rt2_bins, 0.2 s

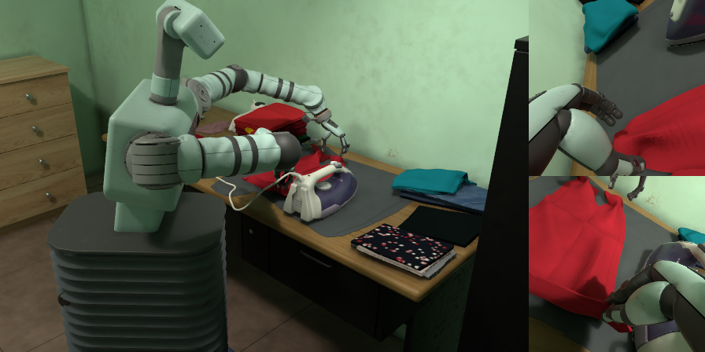R 352 285 53, -16 14 -98, 86 50 -7, 0, tips 12 36 105, 19 44 106, 4 40 105. L 541 536 66, -7 0 -100, -95 31 7, 50, tips 13 -8 104, 18 -71 105, 4 -71 105. Camera 331 -1213 788, -2 91 -42, 100 2 -1

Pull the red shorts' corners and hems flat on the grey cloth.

0 128 128 128 128 128 128 255 128 128 128 128 128 128 128 128 128 127 125 127 128 122 104 98 128 128 128 128 128 128 128 128 128
